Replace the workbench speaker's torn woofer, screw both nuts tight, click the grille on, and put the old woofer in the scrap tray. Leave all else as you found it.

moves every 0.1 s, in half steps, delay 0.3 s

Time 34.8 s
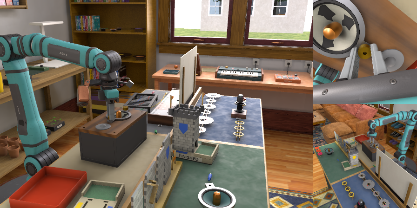C518 R453611538501600500540500408023

R502502501500354500500
R502502501500348500500
R502502501500346500500
R502502501500344500500
R502502501500344500500
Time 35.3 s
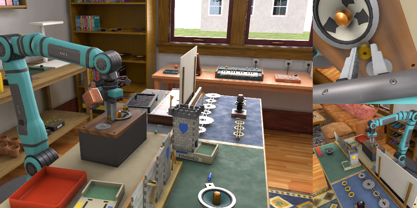C518 R453611538500600500583500444023

R502502501500344500500
R502502501500344500500
R502502501500344500500
R502502501500344500500
R502502501500344500500
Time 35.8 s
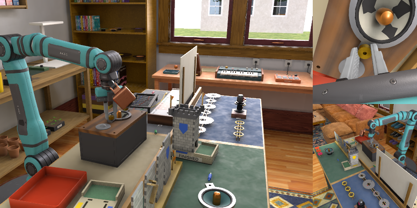C518 R453611538500600500590500543023

R502502501500344500500
R502502501500344500500
R502502501500344500500
R503502500500344500500
R503502500500344500500
